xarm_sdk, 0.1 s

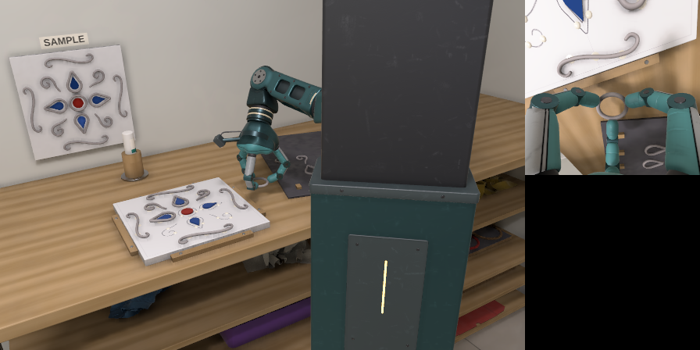R 218 295 40, 3 3 -100, 99 -13 2, 41, tips 0 -29 137, 25 14 137, -25 14 137. Base. Camera -808 30 538, 89 22 -41, 22 -97 -4
arm.set_servo_cartesian([218.2, 294.6, 39.8, 178.8, -2.0, 82.5])
arm.set_gripper_position(236)
arm.move_thumb(0.0, -29.1, 137.4)
arm.move_index(24.7, 14.3, 136.7)
arm.move_middle(-24.9, 14.4, 136.7)
base.move(0.0, 0.0, 0.0)

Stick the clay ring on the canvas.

arm.set_servo_cartesian([179.1, 345.5, 38.6, 179.8, -0.3, 93.5])
arm.set_gripper_position(151)
arm.move_thumb(0.0, -24.4, 135.4)
arm.move_index(19.8, 11.3, 134.3)
arm.move_middle(-19.8, 11.3, 134.4)
base.move(-0.2, 0.0, 0.0)
